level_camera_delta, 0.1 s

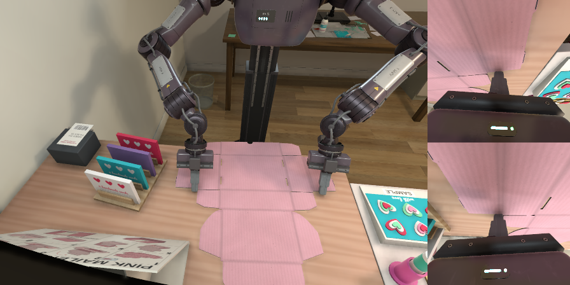R -72 633 429, -6 87 -50, 100 7 1, 0. L 332 633 413, -6 87 -49, 97 -7 -23, 0. Base. Camera 1498, -1 71 71, 100 2 0

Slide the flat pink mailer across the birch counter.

R518501529500500500500 L513500515500500500500 B500500500
